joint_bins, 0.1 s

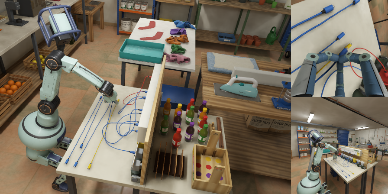R joints -1 -4 112 39 62 -48, 403 149 54, 1 56 -83, 87 40 29, 1, tips 0 -10 133, 5 3 129, -8 6 133. Torso joints 30. Base. Camera 792 -1214 1165, -9 79 -60, 98 17 8

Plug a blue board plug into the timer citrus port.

129 124 129 127 130 133 0 128 128 127 127 128 127 129 127 127 128 128 128 128
